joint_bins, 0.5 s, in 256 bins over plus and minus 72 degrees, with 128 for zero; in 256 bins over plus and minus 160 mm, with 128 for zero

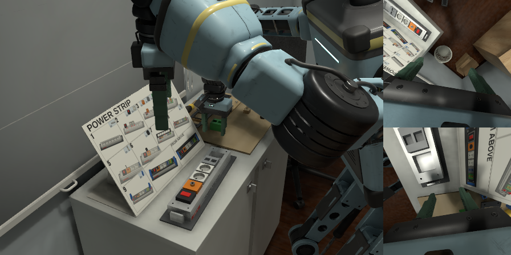R joints 95 56 -103 119 -108 73 2, 387 -256 94, 1 0 -100, 90 -44 0, 57. L joints 123 40 -75 84 -80 115 -133, 509 263 459, 0 0 -100, 0 100 0, 110. Torso joints 472. Base. Camera 457 838 753, 1 -86 -51, -100 1 -2

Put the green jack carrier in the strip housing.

132 157 123 127 132 121 97 141 128 128 128 128 128 128 128 255 128 128 128 128
